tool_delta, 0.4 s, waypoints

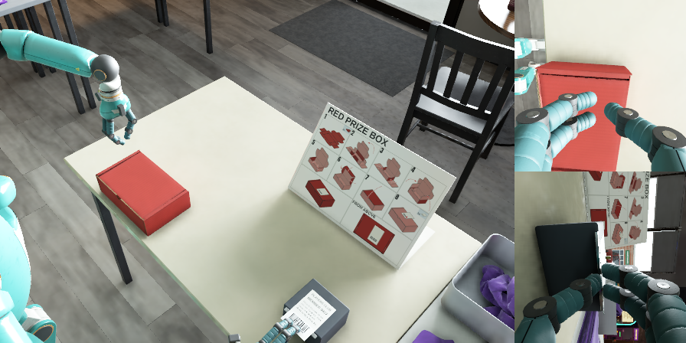R 94 1036 497, 71 8 70, 6 -100 5, 0, tips 0 -5 145, 12 8 146, -12 9 146. L -388 942 1055, 2 100 -4, 70 1 72, 7, tips 0 13 146, 12 -12 146, -12 -12 146. Base. Camera 1913, 1 72 70, 100 -2 0

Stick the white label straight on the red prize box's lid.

R500553474500500500500t500508496i500493497m500494498 L501500499500499500500t500500500i500500500m500500500 B500500500
